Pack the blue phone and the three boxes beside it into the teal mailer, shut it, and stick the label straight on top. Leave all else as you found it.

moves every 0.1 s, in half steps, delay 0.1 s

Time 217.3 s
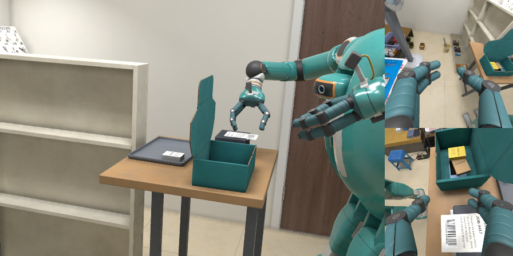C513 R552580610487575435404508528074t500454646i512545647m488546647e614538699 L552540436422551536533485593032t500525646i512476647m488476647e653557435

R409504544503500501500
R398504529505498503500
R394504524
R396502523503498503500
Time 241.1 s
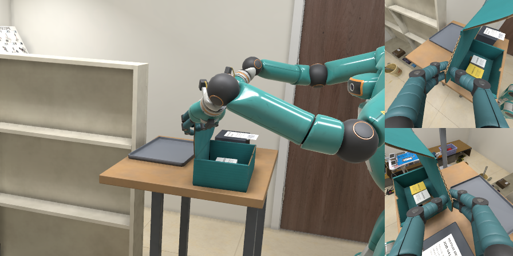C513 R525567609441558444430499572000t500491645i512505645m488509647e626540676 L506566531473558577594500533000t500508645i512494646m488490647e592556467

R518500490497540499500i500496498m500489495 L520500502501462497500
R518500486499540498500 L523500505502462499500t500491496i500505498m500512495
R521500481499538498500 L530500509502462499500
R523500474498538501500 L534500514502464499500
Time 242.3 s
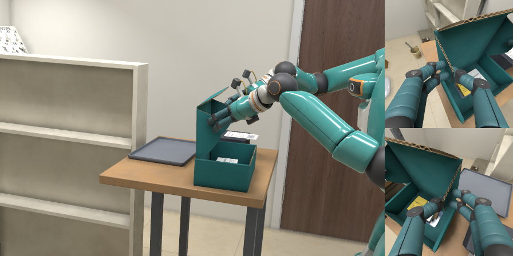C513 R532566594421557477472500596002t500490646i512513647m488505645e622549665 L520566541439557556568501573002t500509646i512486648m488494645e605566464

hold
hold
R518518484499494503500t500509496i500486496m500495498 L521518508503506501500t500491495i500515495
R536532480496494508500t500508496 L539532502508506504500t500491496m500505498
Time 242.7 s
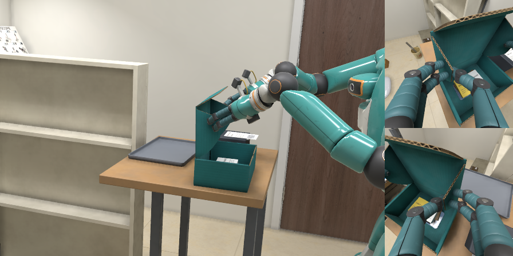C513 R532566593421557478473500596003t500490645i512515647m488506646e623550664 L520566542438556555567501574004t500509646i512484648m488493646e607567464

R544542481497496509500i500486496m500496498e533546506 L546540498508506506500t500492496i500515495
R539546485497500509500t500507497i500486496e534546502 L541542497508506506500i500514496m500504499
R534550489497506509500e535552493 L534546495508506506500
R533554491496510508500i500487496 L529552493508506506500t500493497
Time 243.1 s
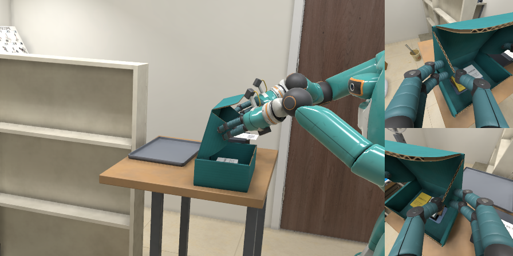C513 R541574591416549478475500597004t500490645i512515648m488507646e630561665 L529573540436549559568500574004t500509646i512483648m488492646e622573461

R528558497498512507500i500489497m500496499 L523554488508504506500
R521554501499512509500 L517550488506502506500i500512497m500505498
R513538502i500493498 L508534493503502503500i500510497
Rm500495498 Li500508498
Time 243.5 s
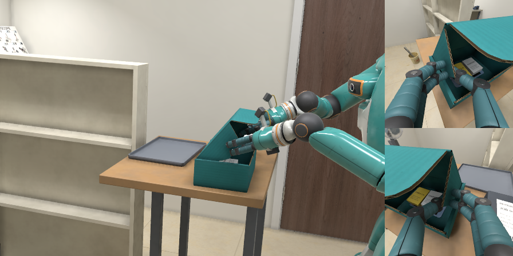C513 R546582590411543485483500599001t500491645i512511647m488507646e637570662 L533582538434543562568500573003t500509646i512487648m488492647e632576460

Li500507498
Ri500495499
Lt500495498i500505498m500504498
L501504502t500498499i500502499m500501499
Lt500501500i500499500m500499500
R500506500 L503502501t500502500i500498500m500498500
R500506500 L506500500t500504500i500497500m500497500
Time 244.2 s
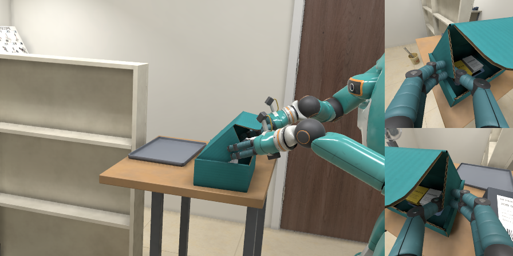C513 R547584591410542485484500599001t500491645i512511647m488507646e638572661 L534584537434542562569500573004t500510646i512486648m488491647e633576460

L518496496t500505500i500496500m500496500
L531490492t500512500i500490499m500488500
L543486490t500519500i500483499m500481500
L546484485t500524500i500478499m500476500
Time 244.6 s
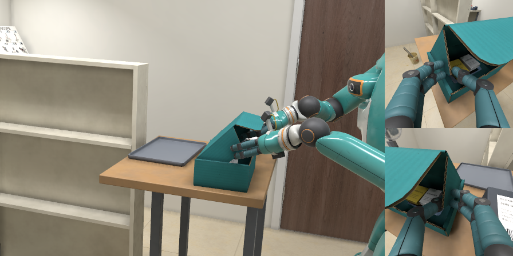C513 R547584591411542485484500599001t500491645i512511647m488507646e638572661 L538582537435543562569500572016t500516646i512481648m488485647e636576458

L538482467t500521500i500482500m500479500
L526480450500502500500
L512476439497508499500i500496500e521438447
L499470437495514497500
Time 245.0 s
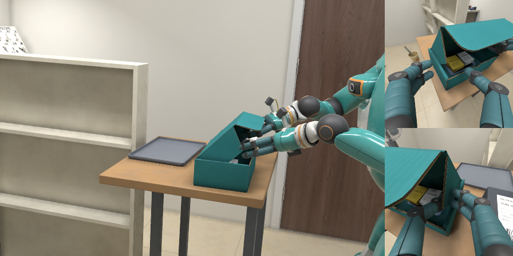C513 R547584591411542485484500599001t500491645i512511647m488507646e638572661 L546578530435543563569500572064t500541646i512459647m488460647e644570452

L490464457490522495500
L487460481487528494500
L485458494487532494500
L487460498487532492500
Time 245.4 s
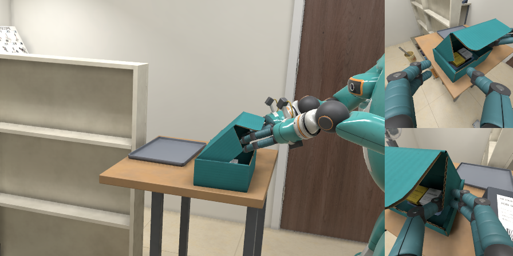C513 R547584591411542485484500599001t500491645i512511647m488507646e639571661 L545570521449550570581502558068t500543646i512458647m488458647e636551440

L487464504485532492500
L487468511485534494500
L485474518487534494500
L485478524487532492500
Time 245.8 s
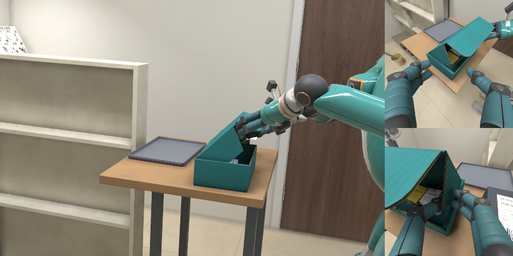C513 R547584591411542485484500599001t500491645i512511647m488507646e639571661 L543563522467559574592503539068t500543646i512458647m488458647e625543440

L483482531485532492500
L482486535485532494500
Ri500496499m500494497 L481488538485532494500
L481488540485532492500
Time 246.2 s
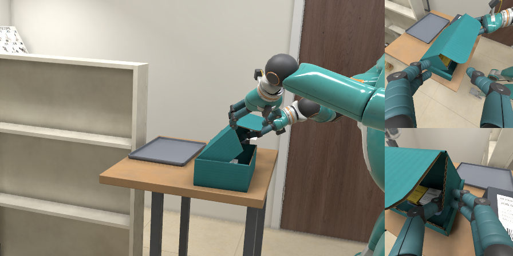C513 R547584591411542485484500599001t500491645i512511647m488507646e639572661 L540559529491569572599500512068t500543646i512458647m488458647e603535447

L484490541487532492500
L485496545487532494500
L488504548485532494500
L492510553485532494500
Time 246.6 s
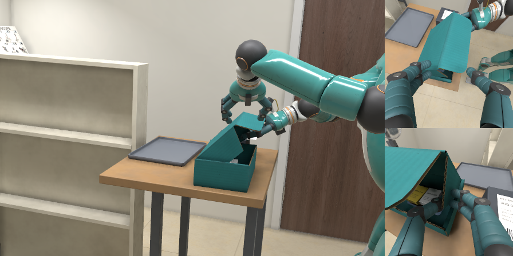C513 R547584591411542485484500599001t500491645i512511648m488507646e638572661 L537558538512576564599494489068t500543646i512458647m488458647e587534461

L495518556485532494500
L499526555488530495500
L504528539492518496500
L508526518496508499500
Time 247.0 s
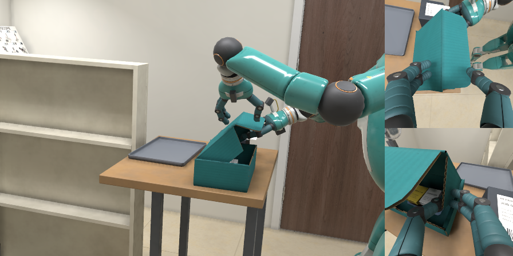C513 R547584591411542485484500599001t500491645i512511648m488507646e639572661 L537562549529581552594488467068t500543646i512458647m488458647e576536475

L506516504498502501500
hold
R499502498500500500500
hold
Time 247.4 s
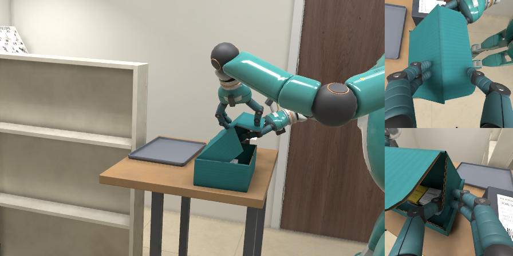C513 R547584591411543485484500599001t500491645i512511648m488507646e639572661 L538565551530581550593487466068t500543646i512458647m488457647e576537475

hold
Rt500504498i500497499m500495498 L502502499
R502500499t500501500i500499500m500498500 L504504499501500502500m500501500
Rt500499500i500501500m500501500 L504504499
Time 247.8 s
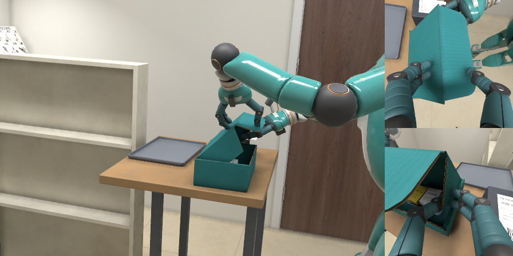C513 R547584591411542485484500599001t500491645i512511648m488507646e639572661 L538565550529581550593487466068t500543646i512458647m488457647e577537475

R506498498t500498500i500502500m500502500 L504504499501500502500
R515494495t500497500i500503500m500503500e499500504 L504504499m500502500
R527490493t500496500i500504500m500504500e504502505
R539488491t500490500i500509499m500511500e509506503 L502504499500500500500m500503500
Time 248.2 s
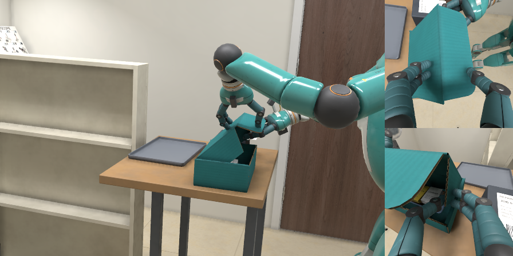C513 R549584590411543485484500599007t500488645i512514648m488510646e639572661 L538565550528582551593489466068t500543646i512458647m488457647e577537474

R546486493i500507499e514508504
R548486505i500504499m500507500e519506515
R545482523e524502528 Lm500503500
R543480547e534494546
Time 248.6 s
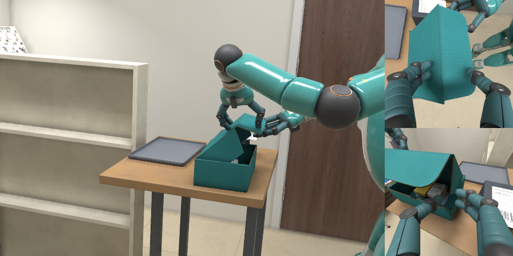C513 R560580591411542485484500599024t500479645i512521647m488520646e643573665 L539566550527582551593490466068t500543646i512458647m488457647e578537474

R536484560e539488557 Lm500504500
R520490542
hold
hold
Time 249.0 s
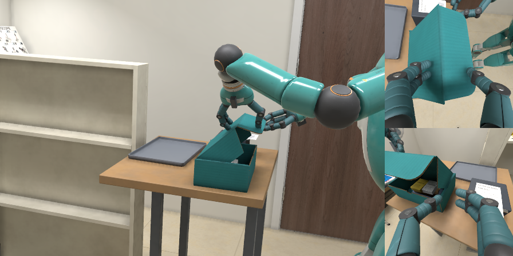C513 R566578599411543485484500599025t500479645i512521647m488520646e649571673 L539566550527582551594490466068t500543646i512458647m488457646e578537474

hold
R502500514516494503500 L504508499504500518500t500496499i500504499m500502500
R509500527533488506500 L508518498508502537500t500488499i500512499m500501500
R510500530540486506500 L510522497508502544500t500488500i500512500m500499500
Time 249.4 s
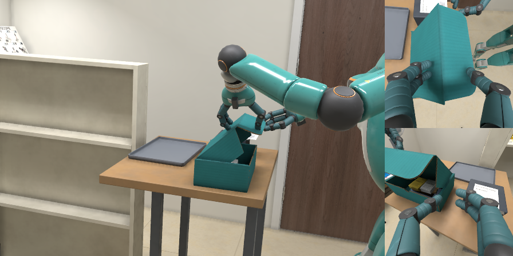C513 R566578602410542486479488597025t500479645i512521647m488520646e649569676 L539567550517583553594503465062t500539645i512463646m488458646e581538469

R510502530538486507500e498460539 L508522499508502544500t500500501i500499500m500502500
R508502531538484507500 L504522501508502544500t500501500i500498500m500505500
R509500533540484506500 L504522501508502544500t500500499i500499499m500505500
R510500530538486507500 L504520499507500542500t500494499i500505500m500508500
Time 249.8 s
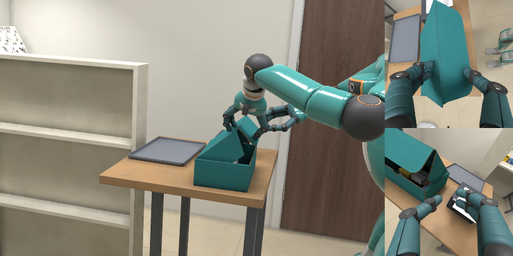C513 R568578608410542488471463588025t500479645i512521647m488520646e649562682 L539571550494582557588531465057t500537646i512464647m488460646e588540461

R510502530538486507500 L504520499507500540500i500505500
R508504531538486507500e505460530 L502518499504502539500
R507504529540486506500e503460528 L500516500502502533500t500495499i500505499m500505499
R507508527540486506500e506466523 L498510501502500520500i500505499m500505499
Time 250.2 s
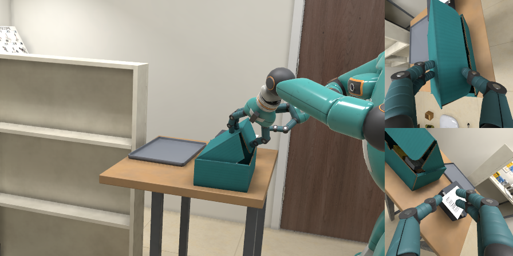C513 R570578615409540490464436568025t500479645i512521647m488520646e651552690 L540575550470574560573558465049t500533645i512467646m488465646e599543453

R504512526538484507500e509472520 Lt500495499i500506499
R504518524538484507500e507476516 L498502501
R502524520538486507500e504482511 Lm500503500
R502526518539486509500
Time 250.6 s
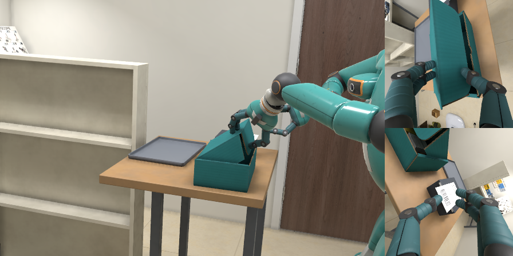C513 R571582620408538491462418542025t500479645i512521647m488520646e652547694 L540575550467572561572561466047t500532645i512468646m488467646e600544453

R499528515538486507500
R499532515540486506500
R499530515536486507500
R499520511522490503500
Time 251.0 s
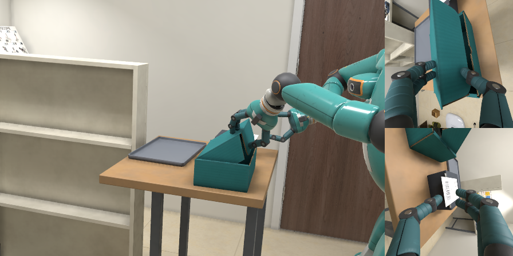C513 R571587623407536492463408517025t500479645i512521647m488520646e652546694 L540575550467572561572561466046t500531645i512468646m488467646e600544453

hold
hold
hold
R491504492500502500500 L498514501498500488500t500498500i500503500m500501500
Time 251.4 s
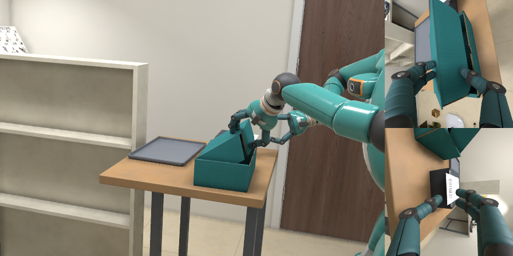C513 R571589624407536491463407510025t500479645i512521647m488520646e653546695 L540575550467572561572561466046t500531645i512468646m488467646e600544453

R481508487 L500528500498500480500t500501500i500501500m500501500
R479508492500502500500e479504488 L504534499500498487500t500500499i500499500m500501500
R482506497 L513532496501498497500t500499500m500501500
R487506500 L522526495499500496500
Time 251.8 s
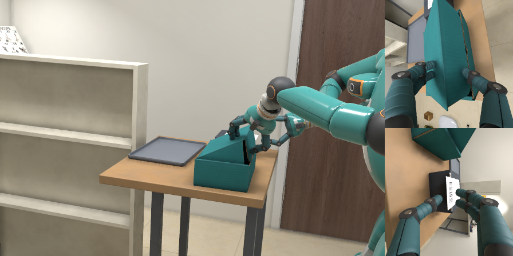C513 R568590623407536493464407510025t500479645i512521647m488520646e650547693 L540580550473575560577555467050t500533644i512468646m488465646e599545454

R487506500 L527526493496500487500t500500501i500503500m500505500
R485506499 L525532494494502475500t500497500i500508500m500510500
R484504497 L519540494493502465500
R485504499 L517552494493502465500i500512499
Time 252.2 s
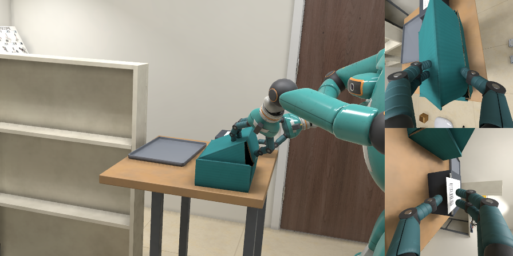C513 R565592622407536493464407510025t500479645i512521647m488520646e648548691 L544581549480577560582547466056t500530645i512459647m488454646e599545454

R485504501 L518564496491502467500
R487504500 L516564497
R497502499 L496502499500500500500
L496500499500500500500
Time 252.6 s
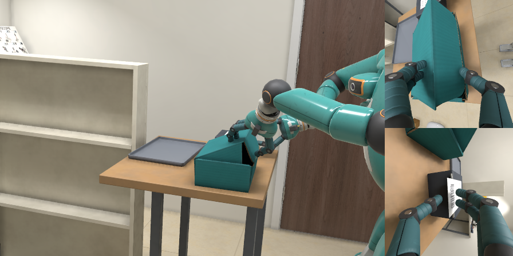C513 R564594622407536493463408510025t500479645i512521647m488520646e648549691 L544582549482577562583546467060t500529645i512455647m488448646e599545454

Lm500522500
R498492501
Li500509500m500513500
hold
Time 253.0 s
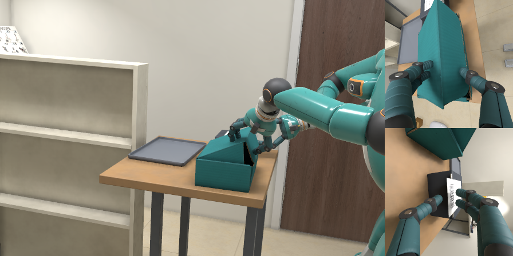C513 R564593622407536493464407510025t500479645i512521647m488520646e648549691 L543581549482576562583546467052t500529645i512463647m488457646e599545454

L506512498i500508499
L506510498i500509499m500514500
L504508499m500513499
hold
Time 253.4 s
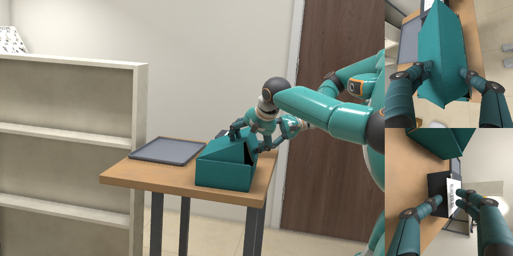C513 R564593622407536493464407510025t500479645i512521647m488520646e648549691 L543581549483577562583545467051t500529645i512464647m488457647e598545454

R500500500 L504508499m500512499
L504506499
L502506499
L502504499
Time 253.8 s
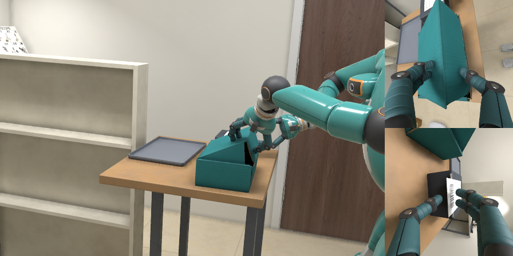C513 R564593622407536493464407510025t500479645i512521647m488520646e648549691 L543580549483577561583544467049t500529645i512466647m488460646e598544454

L502504499i500505499m500509500
L500502500497500497500
L498500501496500499500
L494496502494500500500i500503500
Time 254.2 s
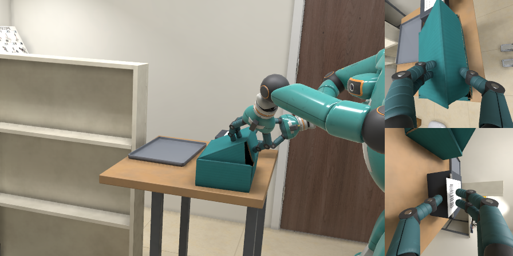C513 R564592622407536493464407510025t500479645i512521647m488520646e648549691 L542579550484578561584543466047t500530645i512469646m488462647e597544455

L495494504494500502500
L494494502497500503500t500496499i500504499m500507499
L492494502499500509500
L492496502500500513500i500503499
